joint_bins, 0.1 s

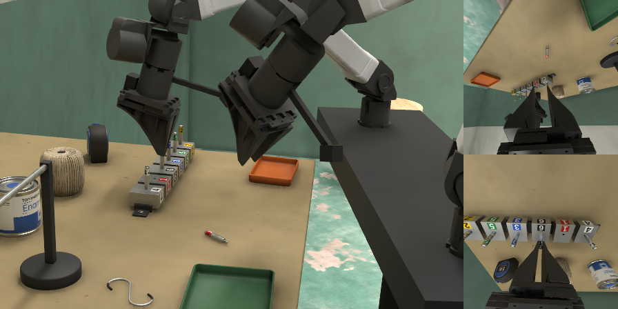R joints 29 54 49 66 98 41, 497 -52 70, 24 -3 -97, 23 97 3, 7. L joints 16 -12 129 28 72 -24, 355 178 139, 44 -44 -78, 71 70 0, 24. Camera 419 1121 461, -4 -95 -32, -100 2 4

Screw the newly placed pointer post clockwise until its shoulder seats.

127 127 129 134 131 171 0 128 128 128 128 128 128 80
